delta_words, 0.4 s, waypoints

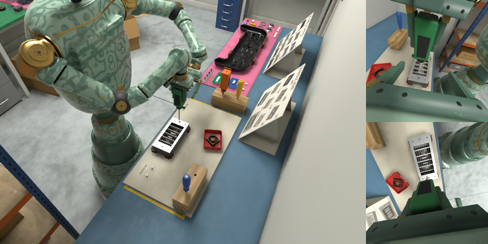R -11 811 858, -1 100 0, -88 -1 47, 42. L -1 838 925, -40 50 -77, -89 0 46, 108. Base. Camera 1057, 0 75 66, 100 -1 0

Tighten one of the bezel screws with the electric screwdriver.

R right 2 down 1 away 17 tipaway 0 close 10 L right 0 B500500500
